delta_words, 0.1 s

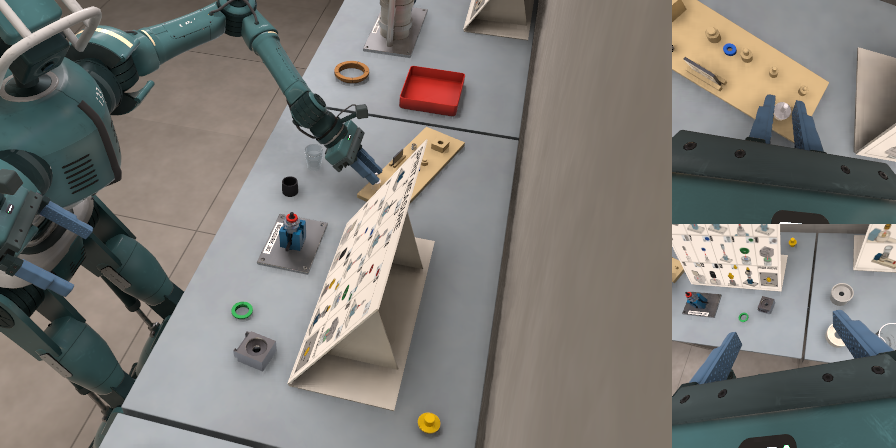R -369 749 695, 74 67 -2, 4 -8 -100, 110. L 92 1040 1221, 69 70 -18, -25 0 -97, 22. Base. Camera 1092, 0 70 71, 100 -1 0

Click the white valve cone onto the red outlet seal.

L right 0 tipaway 0 B500500500
